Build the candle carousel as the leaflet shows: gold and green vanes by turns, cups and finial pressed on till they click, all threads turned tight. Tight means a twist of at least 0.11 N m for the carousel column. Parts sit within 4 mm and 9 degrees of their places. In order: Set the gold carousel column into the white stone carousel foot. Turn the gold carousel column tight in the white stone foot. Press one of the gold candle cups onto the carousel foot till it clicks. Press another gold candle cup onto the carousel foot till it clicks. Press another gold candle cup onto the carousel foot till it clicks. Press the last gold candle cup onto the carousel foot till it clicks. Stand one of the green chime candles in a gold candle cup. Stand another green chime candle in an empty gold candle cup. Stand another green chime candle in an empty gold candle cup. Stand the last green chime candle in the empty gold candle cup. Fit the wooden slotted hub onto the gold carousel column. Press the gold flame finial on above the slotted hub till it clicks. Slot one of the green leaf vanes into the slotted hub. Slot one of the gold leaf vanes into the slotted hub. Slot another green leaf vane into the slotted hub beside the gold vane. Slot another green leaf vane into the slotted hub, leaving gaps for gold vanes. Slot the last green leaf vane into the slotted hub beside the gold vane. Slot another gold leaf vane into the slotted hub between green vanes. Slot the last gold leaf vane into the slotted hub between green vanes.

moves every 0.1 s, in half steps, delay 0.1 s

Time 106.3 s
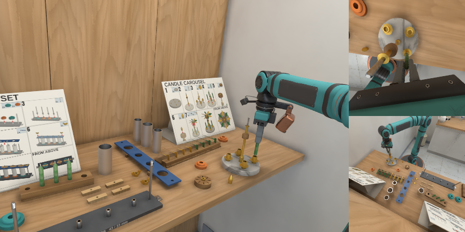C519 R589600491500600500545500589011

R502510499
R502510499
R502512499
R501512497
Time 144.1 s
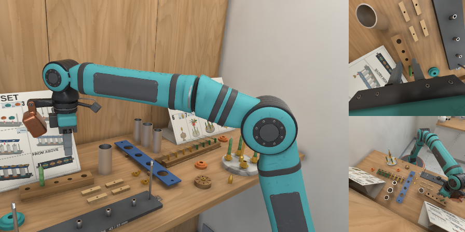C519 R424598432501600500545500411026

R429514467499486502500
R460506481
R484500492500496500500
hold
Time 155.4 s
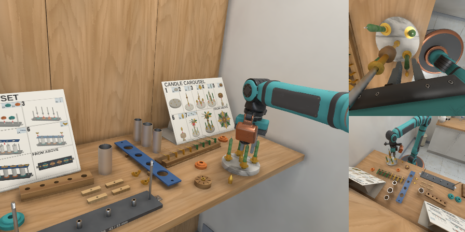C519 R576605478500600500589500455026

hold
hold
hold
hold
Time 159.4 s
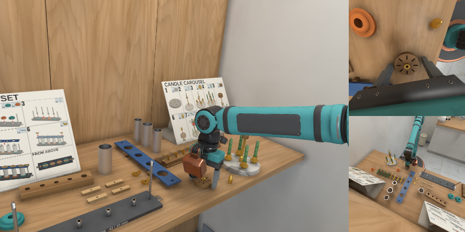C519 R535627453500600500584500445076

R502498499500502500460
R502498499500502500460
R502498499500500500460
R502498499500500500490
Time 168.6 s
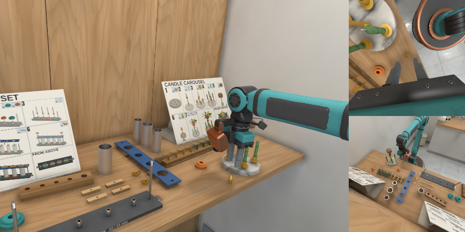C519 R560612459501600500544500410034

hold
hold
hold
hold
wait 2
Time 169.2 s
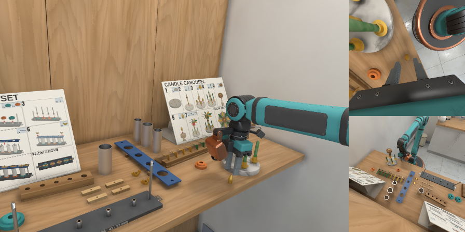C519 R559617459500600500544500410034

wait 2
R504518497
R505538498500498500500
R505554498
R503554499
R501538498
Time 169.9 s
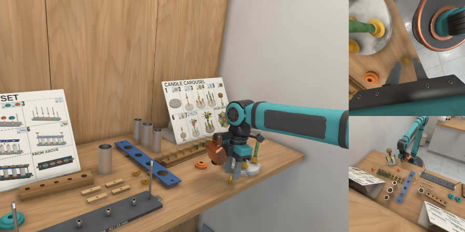C519 R560622459500600500545500411034

hold
hold
hold
R503498499500500500466
hold
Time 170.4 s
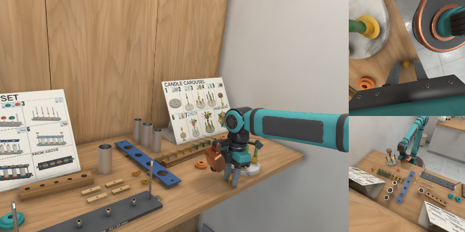C519 R560627459500600500545500411034

hold
hold
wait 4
R501478498
R501454498
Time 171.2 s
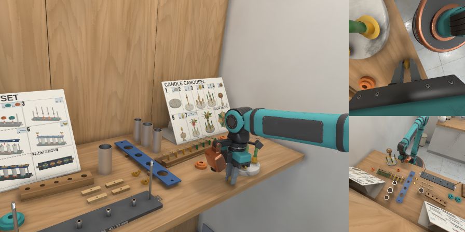C519 R560627459500600500545500411016

R501418498
R500390500
R503372504500502500500
R507366508500504500500
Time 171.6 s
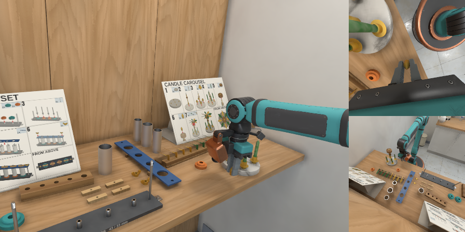C519 R560616459500600500545500411016

R513368522500506500500
R522374537500510500500
R531386560500516500500
R541400577500520500500
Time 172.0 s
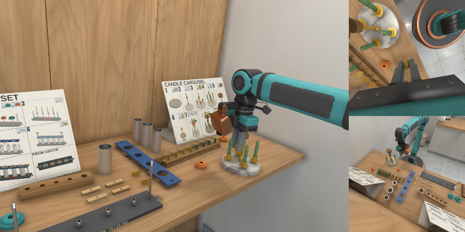C519 R562593462500600500542500409016

R548412591501524498500
R551420598501526498500
R551424601501526498500
R551434598501524498500
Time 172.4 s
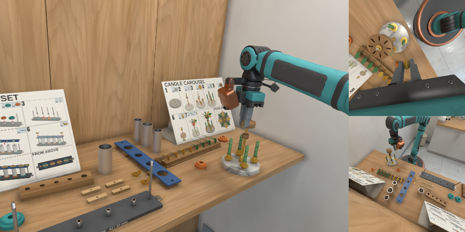C519 R569577476500600500530500405016

R540468573501518498500
R526504545500512498500
R513520519
hold
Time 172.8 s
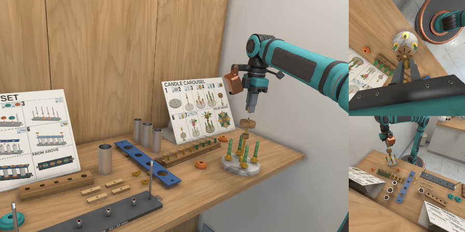C519 R576570490500600499518499402016

R502502500502502500500
hold
R500498498
hold
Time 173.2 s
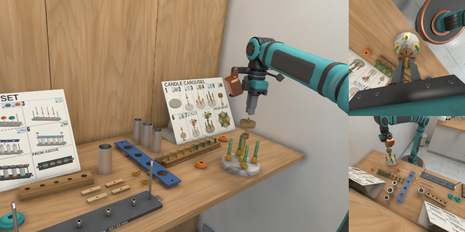C519 R576572491500600500517500401016

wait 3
R500504498
R500508498
R500512498
R502510498
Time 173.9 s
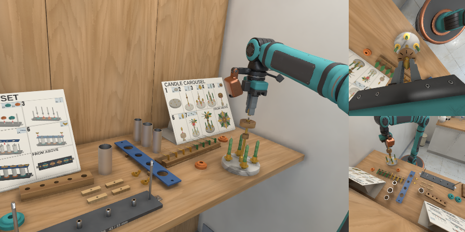C519 R576573491500600500517500401016

R502508498
R500508498
R500510498
R500512498
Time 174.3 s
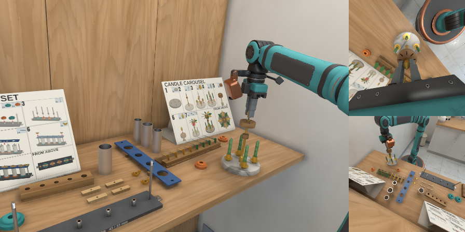C519 R576575491500600500517500401016

R502516498
R502518498
R500518498
R500522498
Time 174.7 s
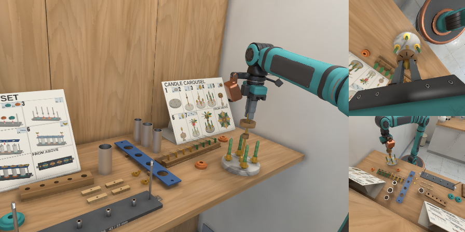C519 R576577491500600501517501401016

hold
hold
hold
R500512500
R500504498
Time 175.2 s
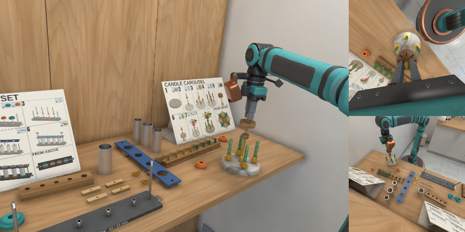C519 R576577491500600501517501401016

R500498498
R502496498
R502494498
hold
hold
R502498498
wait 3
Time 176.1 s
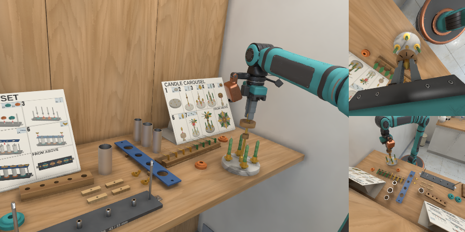C519 R576577491500600500517500401016

R500498498500500500510
hold
hold
hold
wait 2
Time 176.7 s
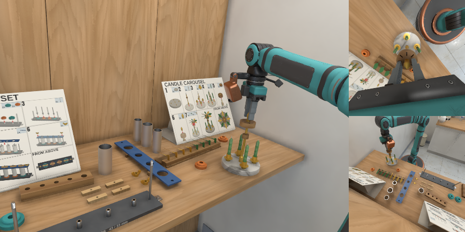C519 R576577491500600500517500401026

R502476498
R500452498
R500416498
R500392498
R499374504500502500500
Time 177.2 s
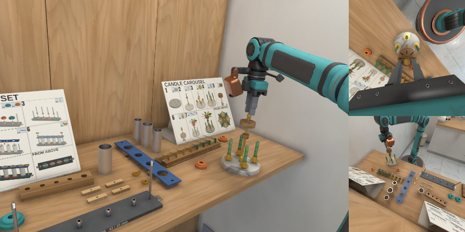C519 R576570491500600500517500401026

R496378511500508500500
R485426530500520502500
R476488549499532504497
R468552563500540504500
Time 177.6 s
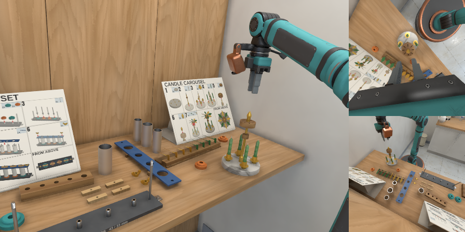C519 R575550493500600501512501401026

R467588566500542504500
R470606564500542504500
R470610562500542506500
R469610562503542506500
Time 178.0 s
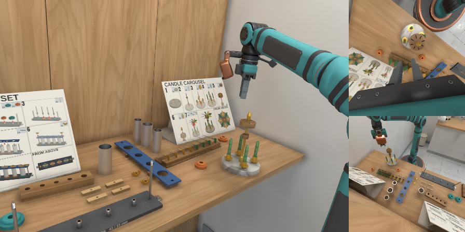C519 R569563505498600500488500401023

R469608563503542506496
R469610564503542505500
R470610562504542505500
R469610562504540505500
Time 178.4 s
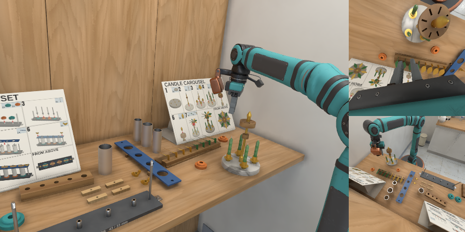C519 R564582516495600502463500407019

R469608561504540505500
R469608563505540504500
R472604560502540503497
R477586549502532503500
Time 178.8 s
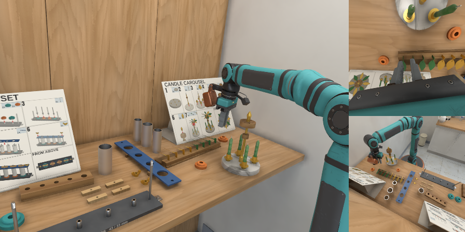C519 R559602528493600505441500419019

R482562535503524503500
R489532518504514502500
R496512507
hold
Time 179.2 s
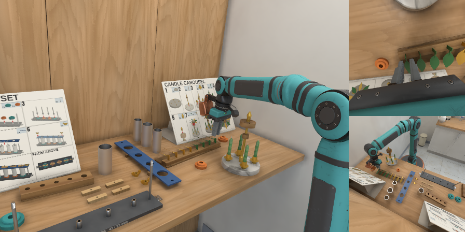C519 R555615535493599507428500430016

hold
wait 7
R499496496
hold
hold
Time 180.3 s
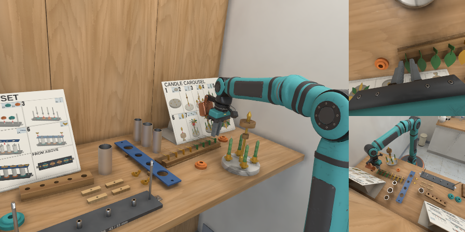C519 R555615536493599508428500431016

hold
R500504497
R500512500
R500520500
R500520500
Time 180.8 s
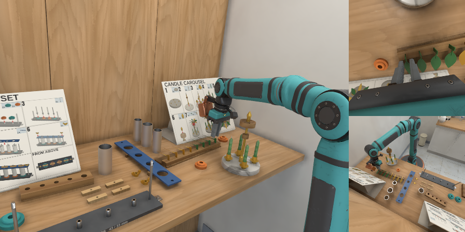C519 R555617536493599508428500431016

hold
R500504497
hold
R500498497499500499484
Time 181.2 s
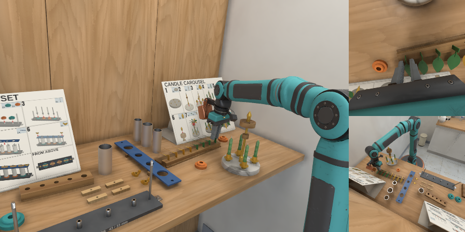C519 R555619536493599508428500431016

hold
hold
hold
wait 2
R500478497
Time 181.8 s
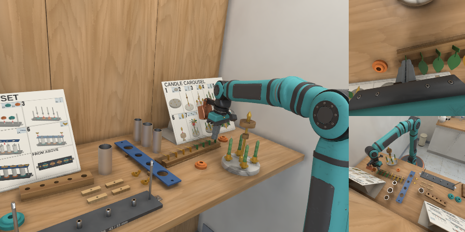C519 R555619536493600507428500431001

R499454499
R499416499
R501388496
R508372483501508501500
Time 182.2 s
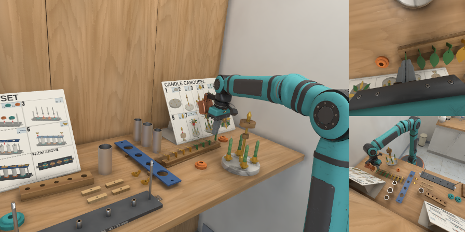C519 R554611536493600507428500431001

R516372469501516501500
R527390448503530503500
R536410436503538503500
R542428426503544503500
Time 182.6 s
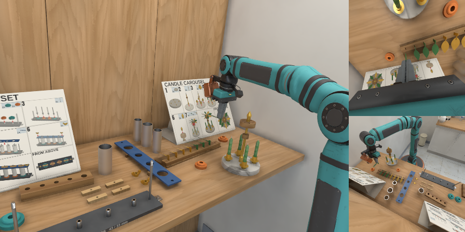C519 R557590530493599509421500439001

R544436421503546502500
R544440421503546502500
R544442421504546502500
R544440423504546500500
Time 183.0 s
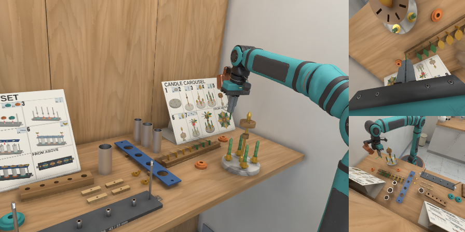C519 R565579517494599513407499463001

R545442422503546499500
R545444421502546499500
R542454425502544500500
R532482442502532500500
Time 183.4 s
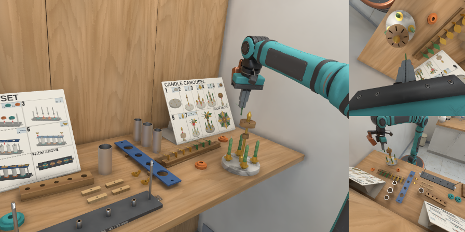C519 R573569504499599516400500491001

R520510463502520500500
R510520484
hold
hold
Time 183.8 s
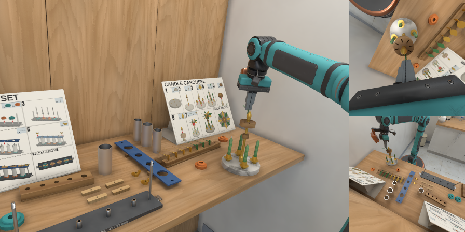C519 R576570498500599517400500503001

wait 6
R502502498
R502506498
R502510500502500500500
R502510500
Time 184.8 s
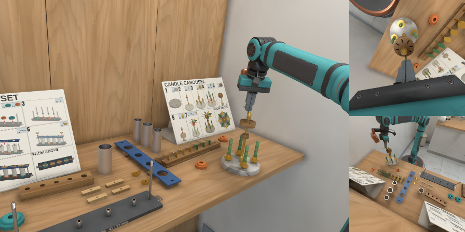C519 R576571498500599517400500503001

R502512498
R502512498
R500512498
R500510498
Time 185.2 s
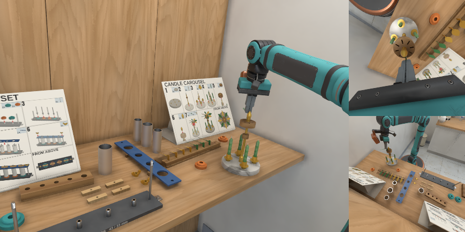C519 R576573498500598518400500503001

R500510498
R502506498
R502504498
hold
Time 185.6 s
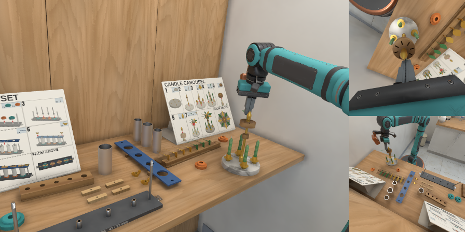C519 R576575498500598518400500503001

hold
R502500498500500500510
R502500498500500500506
hold
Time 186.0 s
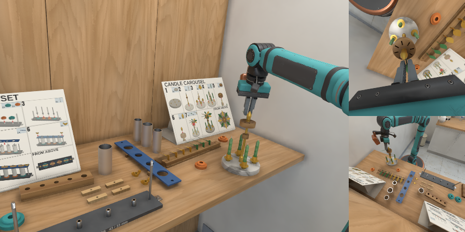C519 R576576498500598518400500503010

hold
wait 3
R500476498
R498452498
R492416500498496500500
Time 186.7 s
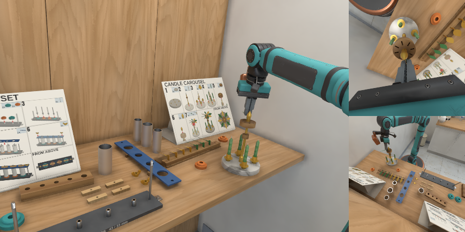C519 R576575498500598518400500503003

R478402501498490500505
R452440505494478500500
R426502508490468500500
R412562514488462498500
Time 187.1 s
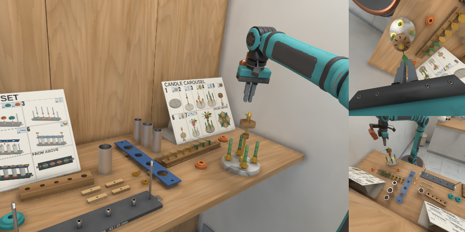C519 R573561499500599516400500497006

R409590513488460497503
R412602510488462498500
R414606509488462498503
R414606510488462497500
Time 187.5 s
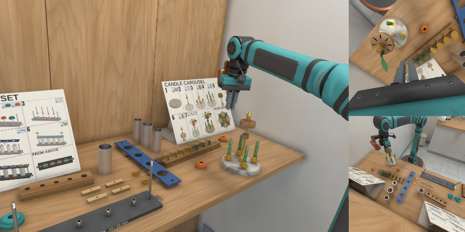C519 R557574501499600509403501474009

R417606511489462496500
R416606510489462496500
R416604510491462496503
R416604512491462495500
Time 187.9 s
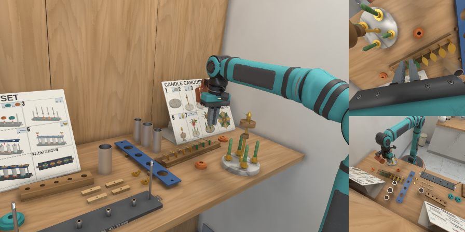C519 R542593503500600501412501453012

R421600510490464496500
R433584509491470496500
R451562505494478498500
R472532502498488499500
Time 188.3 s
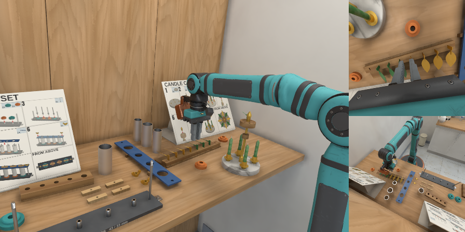C519 R528611506504600496424500435015

hold
R499500499
R501498499500500500500
hold
hold
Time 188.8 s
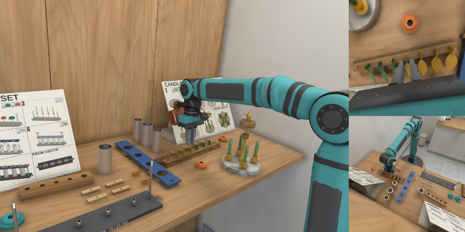C519 R525616506505600495428500431015

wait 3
R500504500
R500510500
R500516500
R501516499
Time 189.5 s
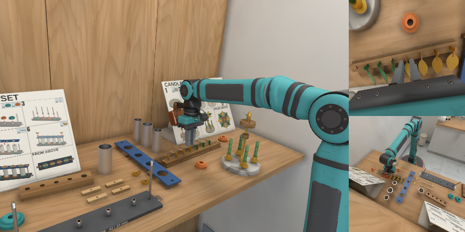C519 R525617506505600495428500431015

R501512499
hold
hold
hold
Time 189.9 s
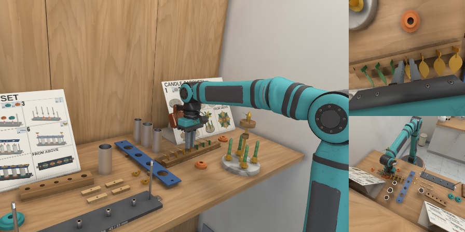C519 R525619507505600495428500431015

R503496497500500500485
hold
hold
R500498497
hold
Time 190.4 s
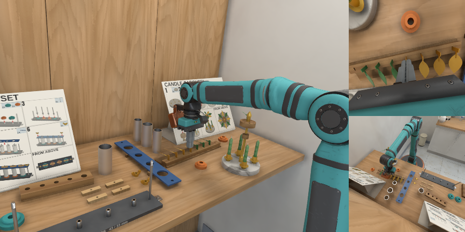C519 R525619506505600495428500431001

hold
R500476500
R500450500
R501410499
R504384496500506500500
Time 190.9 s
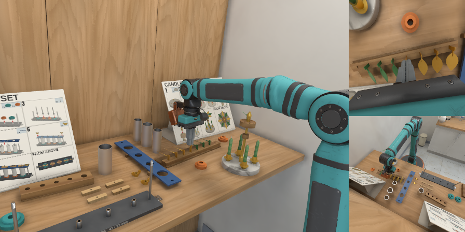C519 R525614507505600495428500431001

R517368491499526501500
R532372486499552501500
R547394480499576502500
R557416477497590500500
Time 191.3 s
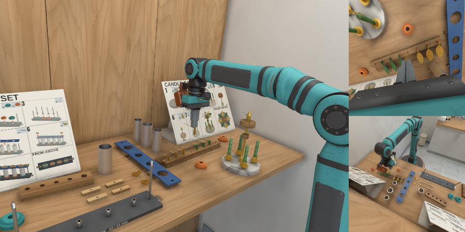C519 R528593505503600494416499445001

R559436476497596501500
R559444476497598501500
R559448474500598500500
R560448474498598500500
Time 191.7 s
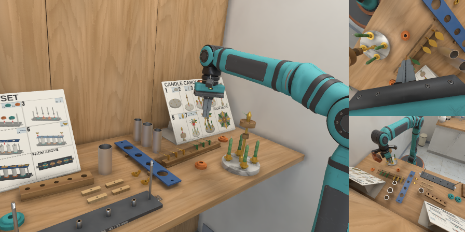C519 R538582501498600492400498500001

R558448478500598500500
R559448478498598502500
R558448477501596502500
R560450477501596502500
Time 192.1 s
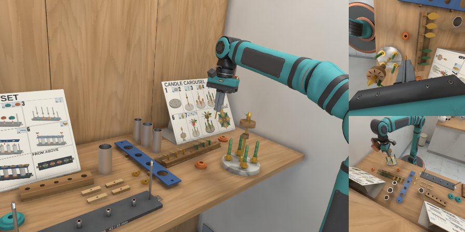C519 R548573498493600494417497556001

R559450478500596500500
R562450478500598500500
R561448479502598501500
R562448479502598501500
